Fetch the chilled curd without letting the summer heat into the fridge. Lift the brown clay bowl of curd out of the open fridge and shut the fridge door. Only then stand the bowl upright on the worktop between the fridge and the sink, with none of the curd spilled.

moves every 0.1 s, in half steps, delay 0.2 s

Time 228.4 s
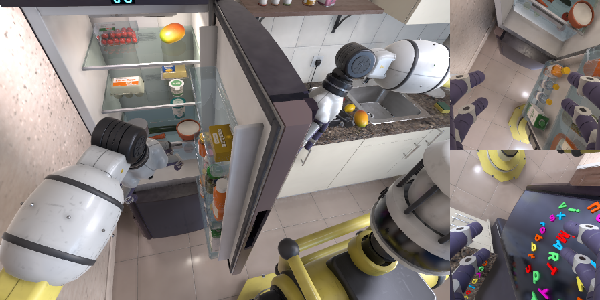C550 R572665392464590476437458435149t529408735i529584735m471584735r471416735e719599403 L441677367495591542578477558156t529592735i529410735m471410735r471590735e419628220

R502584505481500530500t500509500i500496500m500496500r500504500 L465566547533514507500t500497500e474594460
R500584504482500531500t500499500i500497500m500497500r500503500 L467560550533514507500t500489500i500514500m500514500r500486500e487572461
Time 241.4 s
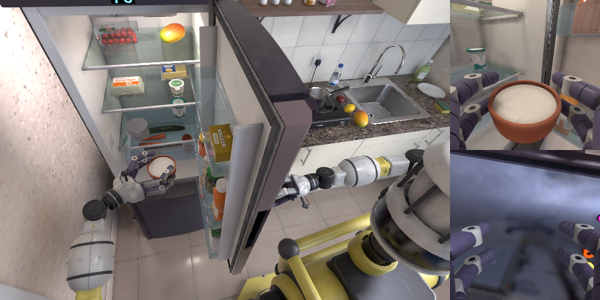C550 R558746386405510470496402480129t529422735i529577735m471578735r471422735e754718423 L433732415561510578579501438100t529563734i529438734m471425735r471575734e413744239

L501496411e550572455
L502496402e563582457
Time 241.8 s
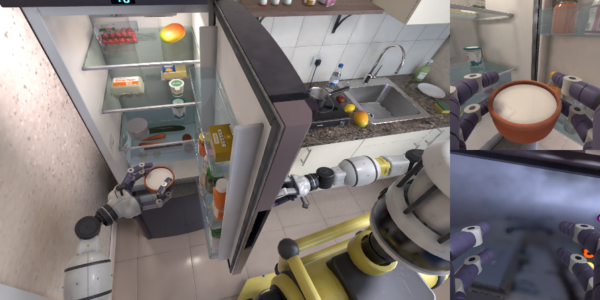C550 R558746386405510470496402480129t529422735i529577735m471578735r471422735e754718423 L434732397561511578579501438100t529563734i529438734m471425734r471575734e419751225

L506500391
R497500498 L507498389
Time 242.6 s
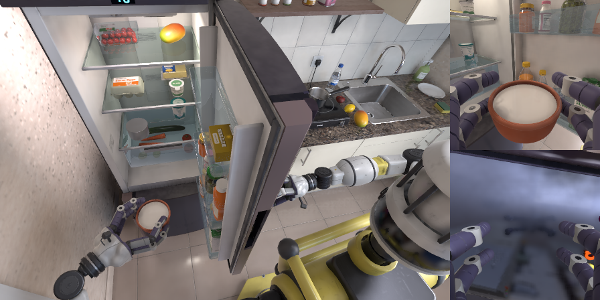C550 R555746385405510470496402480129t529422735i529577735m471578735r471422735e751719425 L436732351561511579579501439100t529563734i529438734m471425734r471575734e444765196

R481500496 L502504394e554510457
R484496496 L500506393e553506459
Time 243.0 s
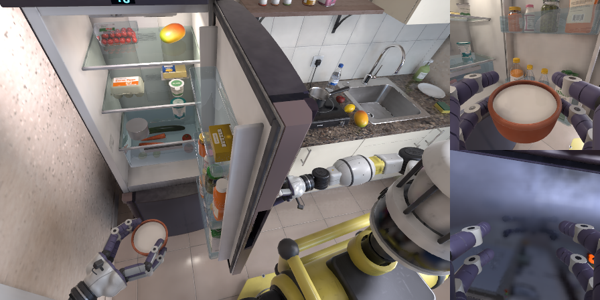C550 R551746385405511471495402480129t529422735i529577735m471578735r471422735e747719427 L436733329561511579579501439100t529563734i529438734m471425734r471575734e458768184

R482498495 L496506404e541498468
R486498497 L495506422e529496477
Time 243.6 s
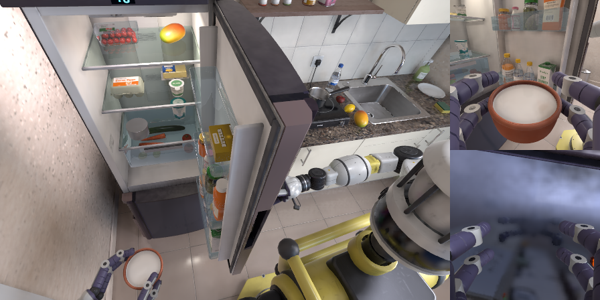C550 R546746383405511471495402480129t529422735i529577735m471578735r471422735e741719429 L436735302562510578578501438100t529563734i529438734m471425734r471575734e474769173

hold
hold
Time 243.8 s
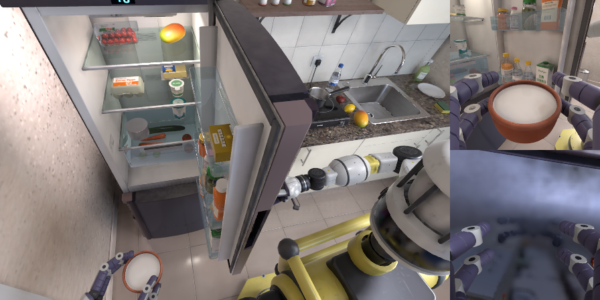C550 R546746383405511471495402480129t529422735i529577735m471578735r471422735e741719429 L436735301562510578578501438100t529563734i529438734m471425734r471575734e474769172

hold
hold
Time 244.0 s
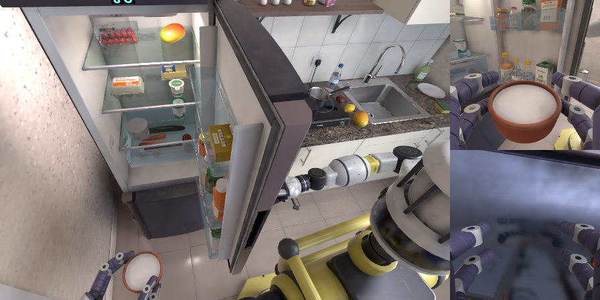C550 R546746384405511471495402480129t529422735i529577735m471578735r471422735e741719429 L436735301562510577578500437100t529563734i529438734m471425734r471575734e474769173

R494500499
R484500496501502498500
R471500491
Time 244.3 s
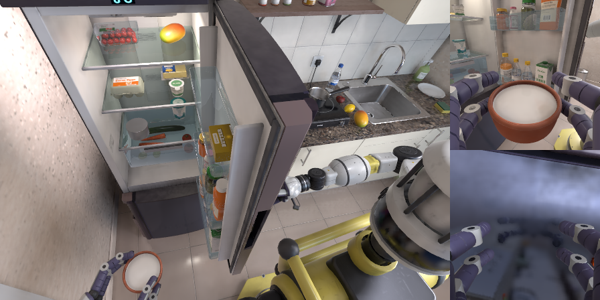C550 R546746384405511471495402480129t529422735i529577735m471578735r471422735e741719429 L436736301563510577578500437100t529563734i529438734m471425734r471575734e473769173

R460498482498504499500
R445498472498508499500
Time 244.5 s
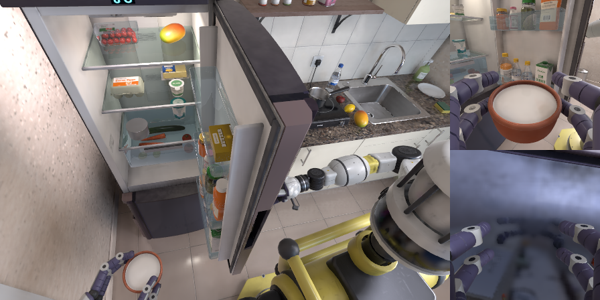C550 R544746383405511472495402479129t529422735i529577735m471578735r471422735e737719431 L436735301563510577578500437100t529563734i529438734m471425734r471575734e473769173

R428500460497510496500
R413500454498512495500e393518523
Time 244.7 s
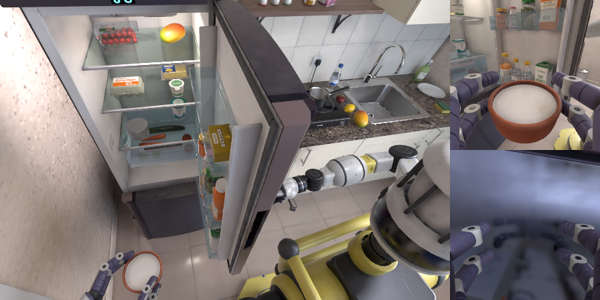C550 R541745382404510473495402480129t529423735i529578735m471577734r471422735e735721431 L436735301563510577578500437100t529563734i529438734m471425734r471575734e473769173

R407496453498514495500e376516520
R406496459497516496500m500501500e375518515 L498498499500500500500
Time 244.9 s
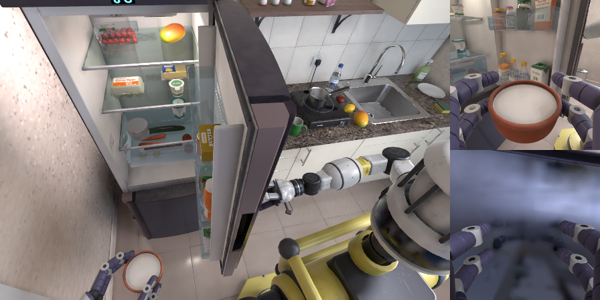C550 R534745379403510476494402481129t529423735i529578735m471577734r471422735e728726432 L436735301563510577578500437100t529563734i529438734m471425734r471575734e473769173

R405496465496516495500e374524505
R406498475497516498500e381530496 L500498500
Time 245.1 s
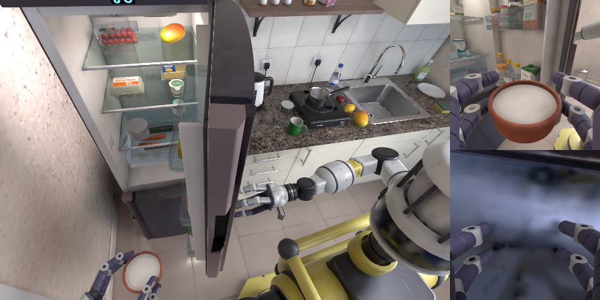C550 R522745373402511482492402483129t529423735i529578735m471578735r471422735e709730434 L436736301563510577578500437100t529563734i529438734m471425734r471575734e473769173

R404496479497514498500e382528489
R401496484497516498500e381528484
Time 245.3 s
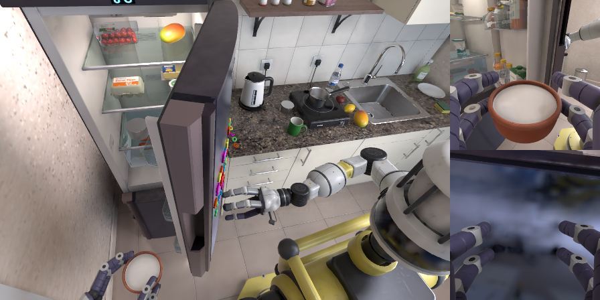C550 R514745371402512486490402484129t529423735i529578735m471578735r471422735e703732434 L435736301563511577577500437100t529563734i529438734m471425734r471575734e473769173

R402498491497516498500e385524480
R400498499497516498500m500499500e388520474
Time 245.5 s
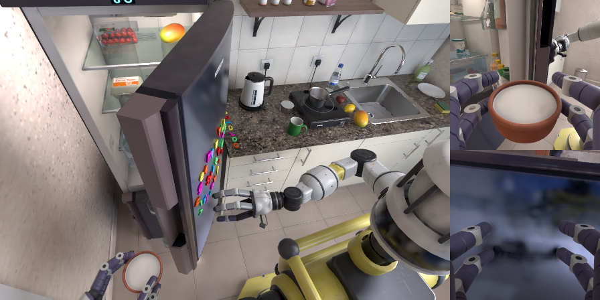C550 R501744369401512492489402486129t529423735i529578735m471578734r471422735e685736433 L436736301563511577577500437100t529563734i529438734m471425734r471575734e473769173

R402498507497516498500e395518471
R404498513497516498500e400512470
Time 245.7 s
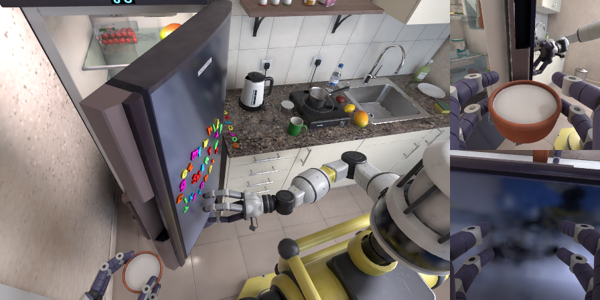C550 R494744368401513496488401488129t529423735i529578735m471578734r471422735e679737432 L436736301563511577577500437100t529563734i529438734m471425734r471575734e473769173

R405500518498516499500e406510468
R406498525497516501500e410508464
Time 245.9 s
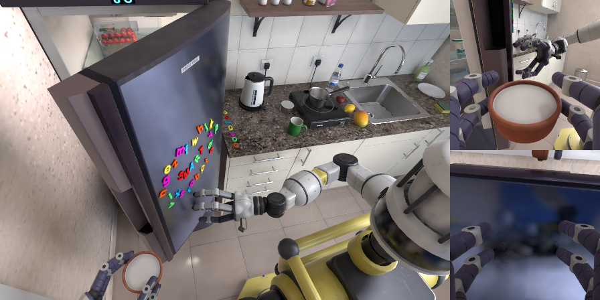C550 R483744369401513501487401490129t529423735i529578735m471578734r471422735e668739429 L436735301563511577577500437100t529563734i529438734m471425734r471575734e473769173

R408500533496518500500
R409498541497516498500m500501501
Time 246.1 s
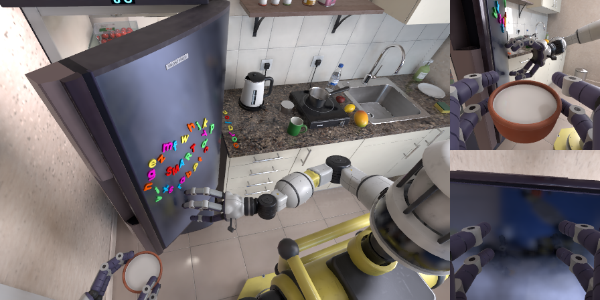C550 R470744372401513507486401492129t529423735i529578735m471577734r471422735e654741424 L436736301563511577577500437100t529563734i529438734m471425734r471575734e473769173

R411500544497516498500
R417500550497516498500e429494467
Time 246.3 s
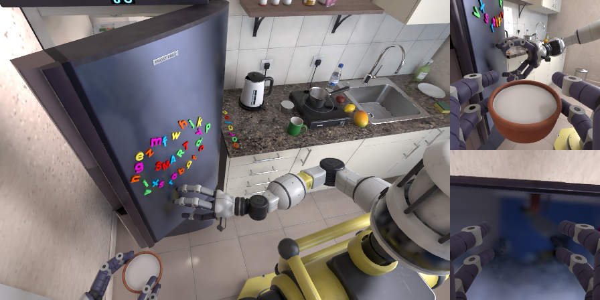C550 R461744376402513513486401494129t529423735i529578735m471577734r471422735e645741420 L436735301563511577577500437100t529563734i529438734m471425734r471575734e473768173

R422500553496516500500e433492467
R427500558496516500500e440490469
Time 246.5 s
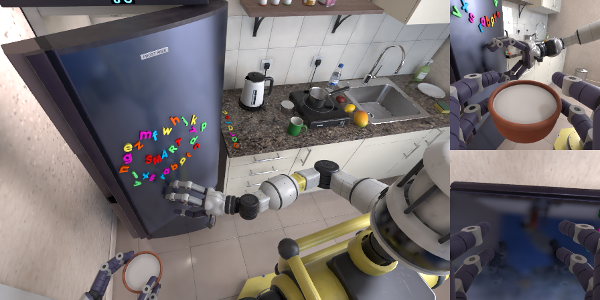C550 R453744380402514516485401495129t529423735i529578735m471578735r471422735e641741418 L436736301563511577578500437100t529563734i529438734m471425734r471575734e473768173

R433500559497516501500e445494467
R445500558498514499500m500499500
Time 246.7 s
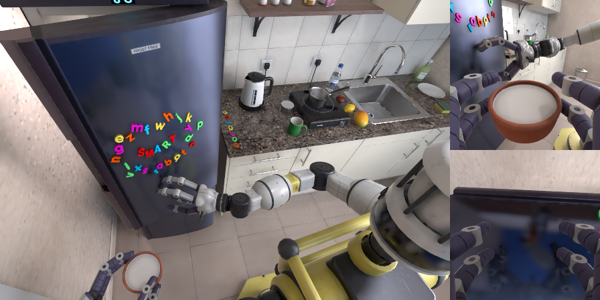C550 R443744387404514523485401498129t529423735i529578735m471578735r471422735e631740413 L436736301563511577578500437100t529563734i529438734m471425734r471575734e473769173

R452500553498512499500
R462500548497510501500
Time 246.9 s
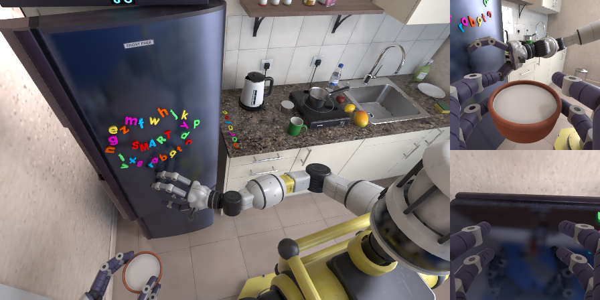C550 R436744393405514527485401500129t529423735i529578735m471578735r471422735e626739410 L436736301563511577578500437100t529563734i529438734m471425734r471575734e473769173

R471500539497508501500
R479500534498508499500e480492487
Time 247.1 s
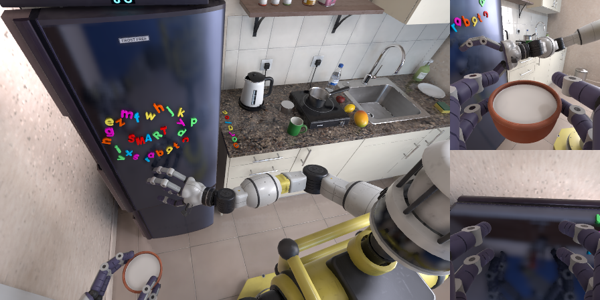C550 R432744398406515530485401501129t529423735i529578735m471578735r471422735e624739409 L436736301563511577578500437100t529563734i529438734m471425734r471575734e473769173

R483500527500506500500e483490490
R489500519500504500500e488494493
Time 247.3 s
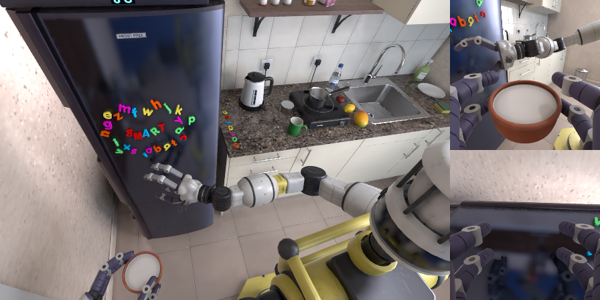C550 R428744403407515533485401503129t529423735i529578735m471578735r471422735e620738406 L436736301563511577578500437100t529563734i529438734m471425734r471575734e473769173

R494500510e493498496
R498500508e495500497
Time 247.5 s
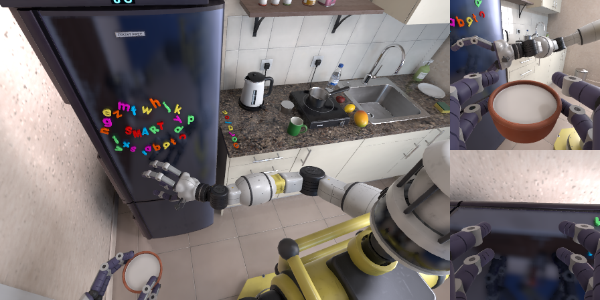C550 R427744406407515534485401503129t529423735i529578735m471578735r471422735e619738405 L436736301563511577578500437100t529563734i529438734m471425734r471575734e473769172

R498502508498502499500m500501500e497498498
Rm500502500e497496501
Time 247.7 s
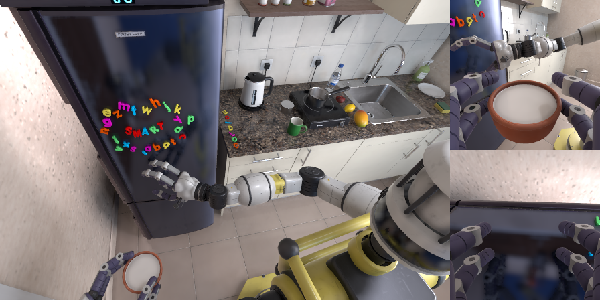C550 R426744406407515535485401502129t529423735i529578735m471577735r471422735e619738405 L436736301563511577578500437100t529563734i529438734m471425734r471575734e473769172

hold
hold
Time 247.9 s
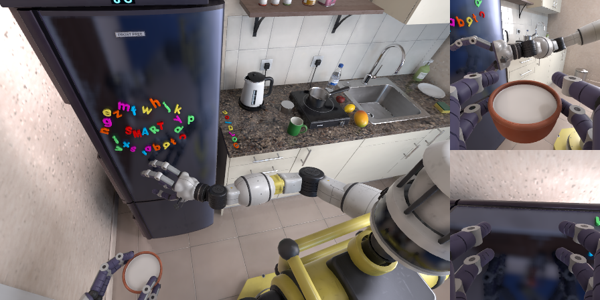C550 R426744406407515535485401502129t529423735i529578735m471577735r471422735e618738405 L436736301563511577578500437100t529563734i529438734m471425734r471575734e473769173

Rm500502500
hold
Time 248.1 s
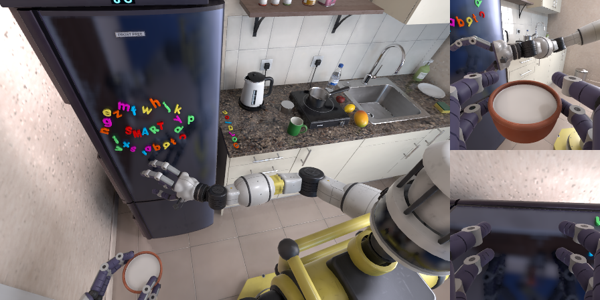C550 R426744406408514535485401502129t529423735i529578735m471577735r471422735e618738405 L436736301563511577578500437100t529563734i529438734m471425734r471575734e473769173

hold
Rm500503500
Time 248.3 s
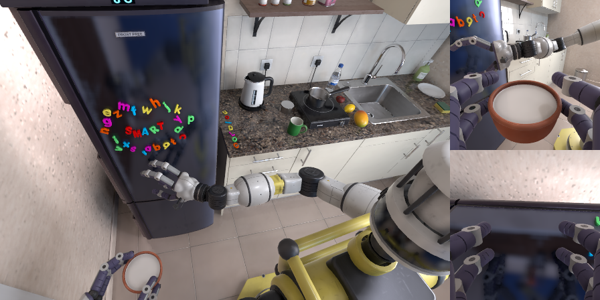C550 R426744406408514535485401502129t529423735i529578735m471577734r471422735e618738405 L436735301563511577578500437100t529563734i529438734m471425734r471575734e473769173

hold
hold
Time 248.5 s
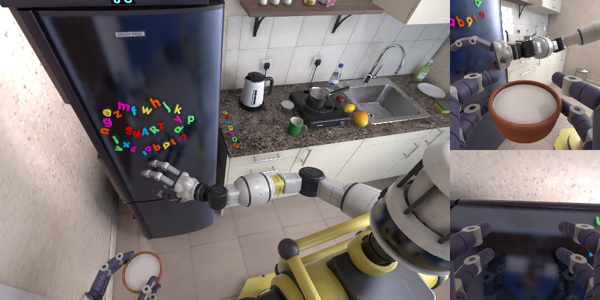C550 R426744406408515535485401502129t529423735i529578735m471577734r471422735e618738405 L436736301563511577578500437100t529563734i529438734m471425734r471575734e473769173

hold
Rm500503500
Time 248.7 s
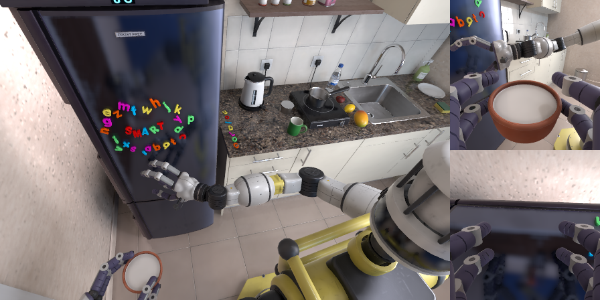C550 R426744406408515535485401502129t529423735i529578735m471577734r471422735e618738405 L436736301563511577578500437100t529563734i529438734m471425734r471575734e473769173

hold
hold
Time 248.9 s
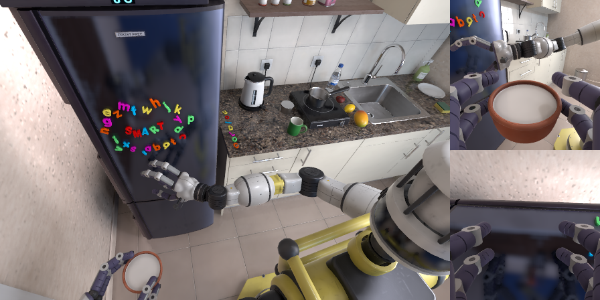C550 R426744406408515535485401502129t529423735i529578735m471577734r471422735e618738405 L436736301563511577578500437100t529563734i529438734m471425734r471575734e473769173

hold
hold
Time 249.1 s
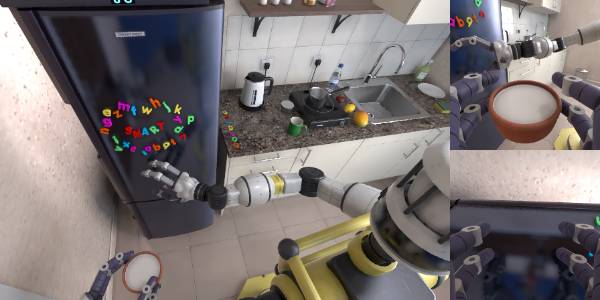C550 R426744406408515535485401502129t529423735i529578735m471577734r471422735e618738405 L436736301563511577578500437100t529563734i529438734m471425734r471575734e473769173

Rm500504501
hold
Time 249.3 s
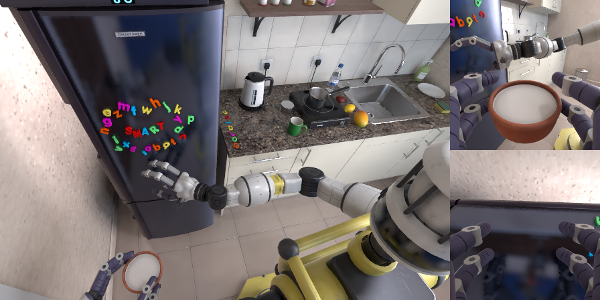C550 R426744406408515535485401502129t529423735i529578735m471577735r471422735e618738405 L436736301563511577578500437100t529563734i529438734m471425734r471575734e473769173

hold
R500500509m500504500
hold
hold
hold
Rm500505500
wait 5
R511482501497500501500 L507498508
R524458493496496503500 L513498518
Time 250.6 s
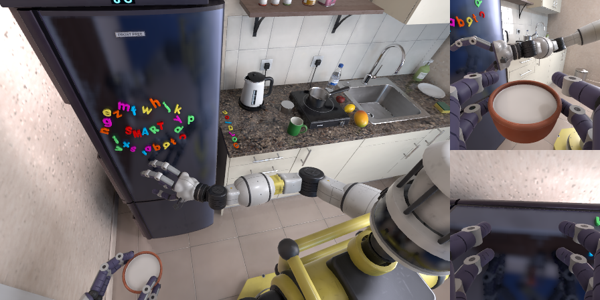C550 R426744406408514535485401502129t529423735i529578735m471577735r471422735e618738405 L436736301563511577578500437100t529563734i529438734m471425734r471575734e473769173

R538432480495492504500e531474538 L526500535
R546414471496490507500m500498500e536466546 L538502551
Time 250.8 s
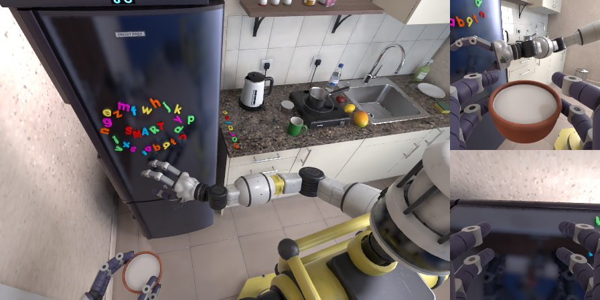C550 R427742406407514535486401502129t529423735i529578735m471581735r471422735e620738407 L436736302563511577578500437100t529563734i529438734m471425734r471575734e473769173

R549404466496490507500m500497500e537464544 L552506568e503512511
R550406468497490505500e535466540 L561506580e501514514
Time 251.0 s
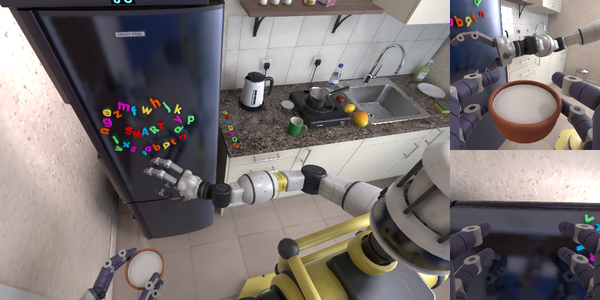C550 R431737404407513533487401503129t529423735i529578735m471581735r471422735e622736409 L438736305563511577578500437100t529563734i529438734m471425734r471575734e473770174

R551400466498490508500m500498500e532464536 L569506586501500498500e498516520
R551402466498492508500e529462534 L571508590e495518522
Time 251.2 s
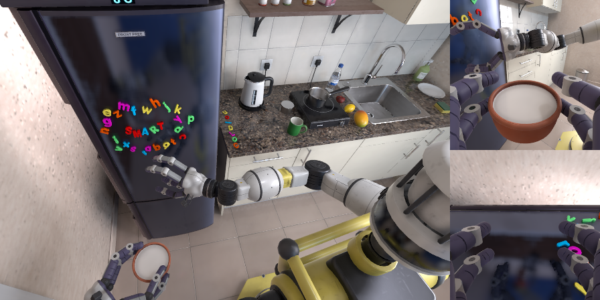C550 R436727400405511530489401504129t529423735i529578735m471580735r471422735e626733413 L443737311563511577577500437100t529563734i529438734m471425734r471575734e473771175

R548400467499494506500e525460530 L572508588500500500500e492516523
R545400465499494506500e517458523 L573508587e488514525
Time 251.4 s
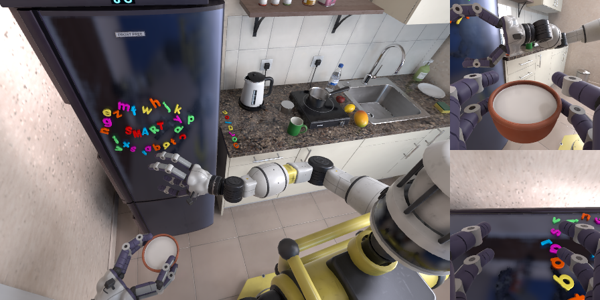C550 R441717396404509527491400504129t529423735i529578735m471579735r471422735e629729417 L451738321563510577577500436100t529563734i529438734m471425734r471575734e473773177

R542398466497498505500e510456519 L574506585e487514527
R540398465497500505500e501452514 L575506588500500500500e481514530
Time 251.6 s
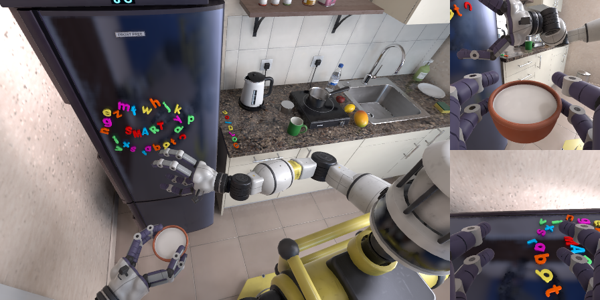C550 R446706393403508525493400505129t529423735i529578735m471579735r471422735e632725420 L458739330564510576577500436100t529563734i529438734m471425734r471575734e472774179

R535396467498504503500e487448507 L572504584e477512533
R530396466497508501500e477444501 L572504584e472510537
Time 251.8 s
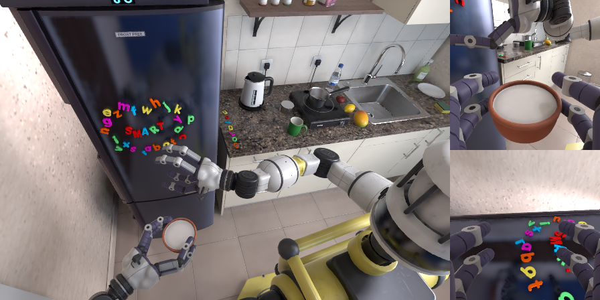C550 R452693388403506524495400507129t529423735i529578735m471579735r471422735e633717423 L469740342564510576576500435100t529563734i529438734m471425734r471575734e468776185

R527400467496510500500e465442492 L578502587e468510542
R522418473496512500500e466448488 L574500585e463508546
